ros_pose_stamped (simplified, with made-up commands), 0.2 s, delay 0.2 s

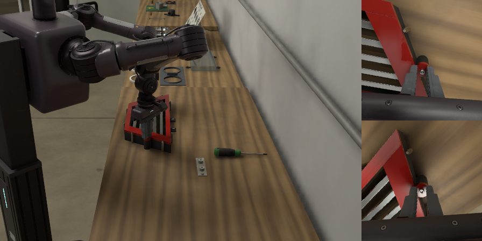R 345 -143 60, 0 0 -100, -98 -19 0, 15. L 590 148 60, 0 0 -100, 55 83 0, 15. Base. Camera -546 -1275 845, 61 65 -45, 74 -68 2
right_pose: {position: {x: 0.3446, y: -0.1429, z: 0.0602}, orientation: {x: 0.770, y: -0.638, z: -0.001, w: 0.002}}
right_gripper: {position: 0.0149}
left_pose: {position: {x: 0.5902, y: 0.1477, z: 0.0598}, orientation: {x: -0.288, y: -0.958, z: 0.002, w: 0.000}}
left_gripper: {position: 0.0151}
base: {forward: 0.0000, left: 0.0000, turn_left: 0.000}

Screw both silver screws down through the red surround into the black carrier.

right_pose: {position: {x: 0.3444, y: -0.1431, z: 0.0602}, orientation: {x: 0.951, y: -0.309, z: -0.002, w: 0.001}}
right_gripper: {position: 0.0000}
left_pose: {position: {x: 0.5903, y: 0.1478, z: 0.0595}, orientation: {x: 0.089, y: -0.996, z: 0.001, w: 0.001}}
left_gripper: {position: 0.0001}
